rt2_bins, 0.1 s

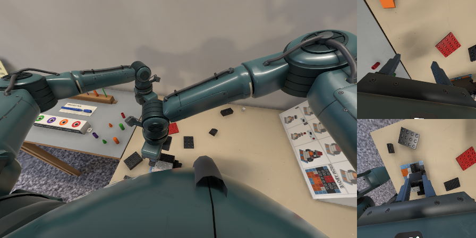R 297 126 124, 0 12 -99, 100 -5 0, 31. L 523 228 90, -1 0 -100, -57 -82 1, 81. Base. Head 10 50. Camera 105 13 561, 63 11 -77, 17 -99 0

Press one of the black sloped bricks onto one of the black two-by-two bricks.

0 128 131 123 128 128 128 254 128 128 128 128 128 128 68 128 128 128 128 128
